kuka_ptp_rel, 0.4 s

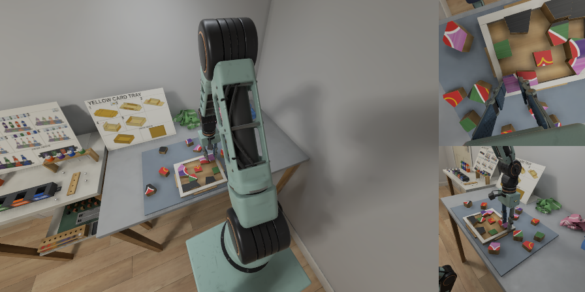R joints 8 36 1 114 -1 30 -4, 468 -56 52, 0 0 -100, 4 100 0, 34. Torso joints 370. Base. Camera -9 103 703, 60 -27 -75, -41 -91 0

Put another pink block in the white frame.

PTP_REL {A1 0.16, A2 -0.02, A3 0.08, A4 0.01, A5 0.05, A6 0.04, A7 -0.17}
GRIP(48.8)
